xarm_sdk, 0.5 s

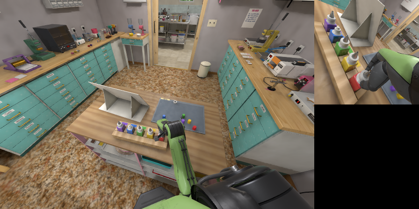R 436 -146 118, 0 0 -100, 100 4 0, 18, tips 15 24 124, 15 69 126, 7 45 69, -10 42 61. Base. Head -17 46. Camera 127 -24 709, 66 -21 -72, -30 -95 0
arm.set_servo_cartesian([435.5, -146.2, 117.8, 179.9, 0.0, 92.1])
arm.set_gripper_position(164)
arm.move_thumb(15.0, 23.5, 124.0)
arm.move_index(14.8, 69.3, 126.0)
arm.move_middle(6.8, 44.8, 69.1)
arm.move_ring(-9.9, 42.3, 61.4)
base.move(0.0, 0.0, 0.0)
head.move(-17.3, 45.9)

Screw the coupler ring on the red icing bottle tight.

arm.set_servo_cartesian([435.6, -146.4, 117.9, 180.0, 0.0, 92.1])
arm.set_gripper_position(78)
arm.move_thumb(-5.5, 31.3, 124.2)
arm.move_index(33.8, 62.0, 126.1)
arm.move_middle(6.8, 44.7, 68.3)
arm.move_ring(-9.9, 42.3, 61.0)
